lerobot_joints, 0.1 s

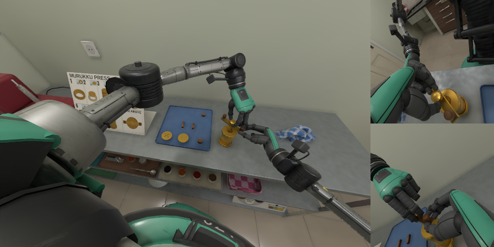R joints 21 55 -50 116 -16 -14 144, 476 -59 148, 24 92 -30, 97 -25 1, 11, tips 16 33 124, 23 59 126, 6 59 125, -10 43 55, -22 42 51. L joints 85 10 -86 51 119 -89 -96, 502 -13 166, 0 -1 -100, 70 71 -1, 22, tips 15 -27 124, 24 -65 126, 6 -63 125, -11 -43 56, -22 -42 51. Torso joints 308. Base. Head 23 46. Camera 102 31 560, 59 27 -76, 39 -92 -3
{"right_j1.pos": 20.6, "right_j2.pos": 54.9, "right_j3.pos": -50.1, "right_j4.pos": 115.8, "right_j5.pos": -15.6, "right_j6.pos": -13.6, "right_j7.pos": 143.9, "right_grip.pos": 11, "right_thumb_x.pos": 15.5, "right_thumb_y.pos": 33.3, "right_thumb_z.pos": 124.4, "right_index_x.pos": 23.5, "right_index_y.pos": 58.8, "right_index_z.pos": 125.9, "right_middle_x.pos": 6.3, "right_middle_y.pos": 59.3, "right_middle_z.pos": 125.3, "right_ring_x.pos": -10.4, "right_ring_y.pos": 43.4, "right_ring_z.pos": 55.5, "right_little_x.pos": -22.0, "right_little_y.pos": 42.1, "right_little_z.pos": 50.5, "left_j1.pos": 85.0, "left_j2.pos": 10.4, "left_j3.pos": -86.4, "left_j4.pos": 51.2, "left_j5.pos": 119.4, "left_j6.pos": -88.8, "left_j7.pos": -95.8, "left_grip.pos": 23, "left_thumb_x.pos": 14.6, "left_thumb_y.pos": -27.0, "left_thumb_z.pos": 124.3, "left_index_x.pos": 24.0, "left_index_y.pos": -65.2, "left_index_z.pos": 126.0, "left_middle_x.pos": 6.3, "left_middle_y.pos": -63.4, "left_middle_z.pos": 125.1, "left_ring_x.pos": -10.5, "left_ring_y.pos": -42.7, "left_ring_z.pos": 56.2, "left_little_x.pos": -22.1, "left_little_y.pos": -42.1, "left_little_z.pos": 51.1, "t1.pos": 307.6, "forward.pos": 0.0, "left.pos": 0.0, "turn_left.pos": 0.0, "pan.pos": 23.0, "tilt.pos": 45.8}

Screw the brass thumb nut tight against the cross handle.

{"right_j1.pos": 20.6, "right_j2.pos": 54.8, "right_j3.pos": -50.2, "right_j4.pos": 115.8, "right_j5.pos": -15.6, "right_j6.pos": -13.8, "right_j7.pos": 143.8, "right_grip.pos": 0, "right_thumb_x.pos": 15.8, "right_thumb_y.pos": 48.7, "right_thumb_z.pos": 119.5, "right_index_x.pos": 22.3, "right_index_y.pos": 51.9, "right_index_z.pos": 123.7, "right_middle_x.pos": 6.2, "right_middle_y.pos": 51.2, "right_middle_z.pos": 121.5, "right_ring_x.pos": -10.6, "right_ring_y.pos": 43.7, "right_ring_z.pos": 55.3, "right_little_x.pos": -21.5, "right_little_y.pos": 42.1, "right_little_z.pos": 50.5, "left_j1.pos": 84.7, "left_j2.pos": 16.5, "left_j3.pos": -85.4, "left_j4.pos": 60.4, "left_j5.pos": 118.6, "left_j6.pos": -81.2, "left_j7.pos": -83.7, "left_grip.pos": 28, "left_thumb_x.pos": 14.6, "left_thumb_y.pos": -24.0, "left_thumb_z.pos": 124.3, "left_index_x.pos": 24.1, "left_index_y.pos": -68.8, "left_index_z.pos": 126.0, "left_middle_x.pos": 6.3, "left_middle_y.pos": -68.0, "left_middle_z.pos": 125.1, "left_ring_x.pos": -10.6, "left_ring_y.pos": -42.3, "left_ring_z.pos": 57.1, "left_little_x.pos": -21.7, "left_little_y.pos": -42.2, "left_little_z.pos": 51.1, "t1.pos": 307.7, "forward.pos": 0.0, "left.pos": -0.1, "turn_left.pos": 0.0, "pan.pos": 23.0, "tilt.pos": 45.8}
